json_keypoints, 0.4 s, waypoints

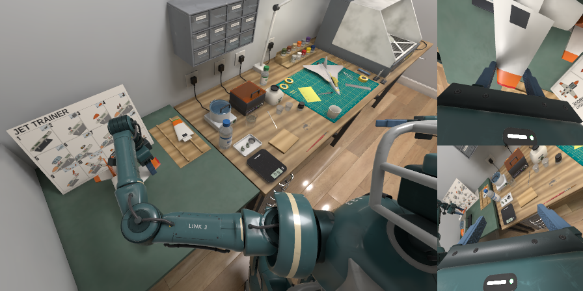R 429 -145 1109, 48 70 -53, 56 -71 -43, 110. L 284 653 921, -4 -15 -99, 62 77 -14, 57. Base. Camera -105 364 1582, 62 4 -78, 10 -99 2
{"right": {"points": [371.3, -228.6, 1172.1, 393.3, -98.7, 1136.4, 465.7, -191.2, 1080.8]}, "left": {"points": [288.1, 671.5, 1039.0, 307.8, 683.0, 915.1, 259.8, 623.6, 925.9]}, "base": [0.0, 0.0, 0.000]}

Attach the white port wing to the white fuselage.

{"left": {"points": [281.8, 674.9, 1034.1, 296.8, 681.1, 911.1, 259.5, 630.7, 920.3]}}
